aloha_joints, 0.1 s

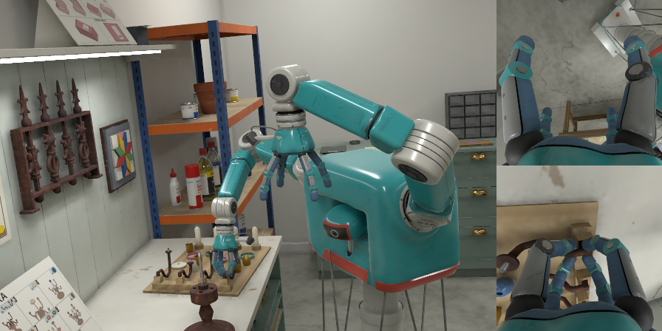R joints 56 100 -85 129 82 -44 39, 323 -397 64, 14 17 -97, 98 7 16, 15, tips 0 -14 123, 15 0 122, 0 15 122, -15 0 122. L joints 119 72 -72 92 -55 115 -34, 384 274 490, 0 0 -100, 0 -100 0, 126, tips 0 73 123, 73 0 123, 0 -73 123, -73 0 123. Torso joints 451. Base. Camera 891 1271 774, -37 -91 -20, -91 39 -9
[2.079, 1.253, -1.251, 1.613, -0.963, 2.010, -0.601, 1.00, 0.000, 0.073, 0.123, 0.073, 0.000, 0.123, 0.000, -0.073, 0.123, -0.073, 0.000, 0.123, 0.979, 1.743, -1.481, 2.250, 1.425, -0.776, 0.673, 0.12, 0.000, -0.014, 0.123, 0.015, 0.000, 0.122, 0.000, 0.015, 0.122, -0.015, 0.000, 0.122, 0.451, 0.000, 0.000, 0.000]

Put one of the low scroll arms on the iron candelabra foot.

[2.079, 1.253, -1.251, 1.613, -0.963, 2.010, -0.601, 1.00, 0.000, 0.073, 0.123, 0.073, 0.000, 0.123, 0.000, -0.073, 0.123, -0.073, 0.000, 0.123, 0.981, 1.744, -1.480, 2.252, 1.426, -0.778, 0.673, 0.08, 0.000, -0.010, 0.121, 0.009, 0.000, 0.120, 0.000, 0.009, 0.120, -0.009, 0.000, 0.120, 0.451, 0.000, 0.000, 0.000]
